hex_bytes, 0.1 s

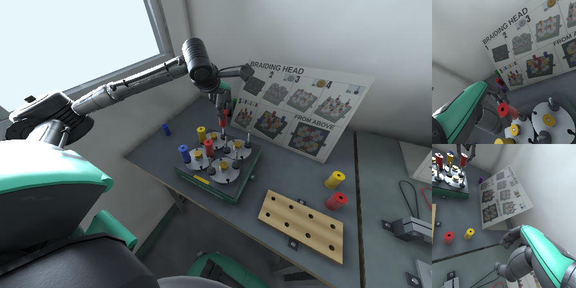R 463 248 185, 0 100 -1, -25 1 97, 37, tips 15 21 124, 24 73 125, 6 73 125, -10 40 66, -21 39 59. L 2 286 425, 0 100 -1, -34 -1 -94, 23, tips 15 -28 124, 23 -65 126, 6 -67 125, -10 -43 56, -22 -42 51. Base. Head 31 38. Camera 468, -6 71 70, 100 8 0

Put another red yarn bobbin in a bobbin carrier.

8008008008008008009C98008008008008008008008008008008008008008008008037FD86F800800800EB2800800800800800800800800800800800800800800800800800800800800
